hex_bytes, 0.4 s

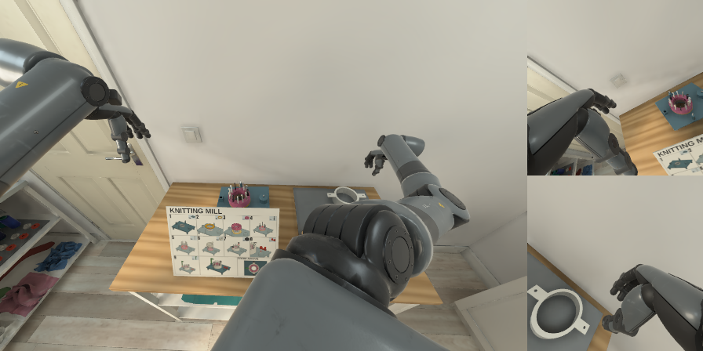R 518 542 646, 7 100 1, -1 -1 100, 39, tips 17 19 124, 26 75 124, 6 74 125, -13 41 67. L -347 255 406, -1 100 0, 15 0 -99, 96, tips 17 13 122, 29 -106 123, 6 -107 125, -18 -107 121. Base. Head -58 42. Camera 1586, 0 67 74, 100 0 0

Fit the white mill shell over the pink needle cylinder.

7637FE8018127F483C999800800800800800800800800800800800800800800800800800800000800800800800800800800800800800800800800800800800800
